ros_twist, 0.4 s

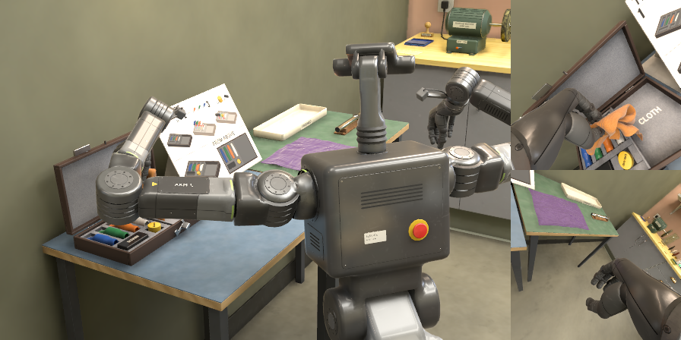R 399 -376 173, -1 0 -100, 98 -18 -1, 27, tips 15 26 124, 21 68 125, 4 68 125, -13 67 122, -28 70 110. L 471 467 157, 1 0 -100, -81 -59 -1, 1, tips 14 -29 123, 23 -44 123, 6 -44 124, -10 -43 56, -22 -42 51. Base. Camera -1264 649 862, 89 -26 -37, -29 -96 -2

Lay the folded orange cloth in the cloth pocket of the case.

right_twist: {linear: {x: 0.000, y: 0.000, z: 0.000}, angular: {x: 0.00, y: 0.00, z: 0.00}}
right_gripper: {position: 0.026}
right_thumb: {thumb_x: 0.000, thumb_y: 0.000, thumb_z: 0.000}
right_index: {index_x: 0.000, index_y: 0.000, index_z: 0.000}
right_middle: {middle_x: 0.000, middle_y: 0.000, middle_z: 0.000}
right_ring: {ring_x: 0.000, ring_y: 0.000, ring_z: 0.000}
right_little: {little_x: 0.000, little_y: 0.000, little_z: 0.000}
left_twist: {linear: {x: 0.044, y: -0.047, z: -0.065}, angular: {x: -0.01, y: 0.02, z: 0.08}}
left_gripper: {position: 0.000}
left_thumb: {thumb_x: 0.000, thumb_y: 0.000, thumb_z: 0.000}
left_index: {index_x: 0.000, index_y: 0.000, index_z: 0.000}
left_middle: {middle_x: 0.000, middle_y: 0.000, middle_z: 0.000}
left_ring: {ring_x: 0.000, ring_y: 0.000, ring_z: 0.000}
left_little: {little_x: 0.000, little_y: 0.000, little_z: 0.000}
cmd_vel: {linear: {x: 0.000, y: 0.000}, angular: {z: 0.000}}
